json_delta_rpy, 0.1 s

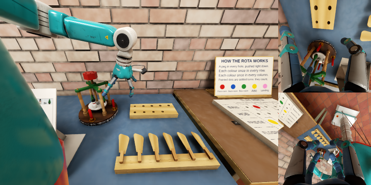R 299 -299 1256, 11 40 -91, -87 48 11, 40, tips 0 -26 123, 27 0 123, 0 27 123, -27 0 123. L 362 416 975, 1 27 -96, 10 -96 -27, 108, tips 0 61 123, 95 0 110, 0 -61 124, -96 0 108. Base. Head 46 28. Camera 139 65 1167, 61 64 -47, 72 -70 0

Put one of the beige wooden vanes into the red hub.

{"right": {"grip": 0.32}, "left": {"position": {"x": -4.9, "y": -11.0, "z": -7.6}, "rotation": {"roll": -0.7, "pitch": 0.9, "yaw": -7.1}, "grip": 0.73, "thumb": {"thumb_x": 0.0, "thumb_y": -1.8, "thumb_z": 0.4}, "middle": {"middle_x": 0.0, "middle_y": 3.4, "middle_z": 0.3}}}
